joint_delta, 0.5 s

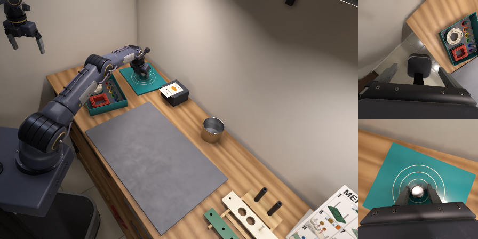R joints 11 76 -19 26 -5 49 10, 761 -400 888, 39 -16 -91, -38 -92 0, 45. L joints -29 30 0 79 -18 81 33, 472 57 1154, 0 0 -100, 0 -100 0, 110. Torso joints 574. Base. Camera -399 -638 1791, 68 -1 -73, 11 -99 12

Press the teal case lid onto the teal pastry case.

R494490496511497498503455 L500500500500500500500500 B500500500
